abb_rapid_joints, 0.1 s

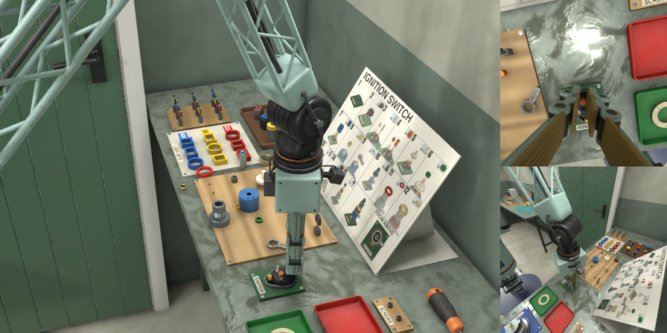R joints -22 44 111 0 25 40, 701 267 47, 0 0 -100, -32 -95 0, 12. Torso joints 162. Base. Camera 348 -676 938, 23 80 -55, 96 -28 -2
MoveAbsJ [-21.6,44.5,111.0,0.2,24.7,39.8], vmax, fine, tool0;
g_MoveTo 11.6;
Set_torso [162.1];
Set_base [0.0,0.0,0.0];

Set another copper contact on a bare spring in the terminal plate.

g_MoveTo 26.6;
Set_base [-0.1,0.0,0.0];
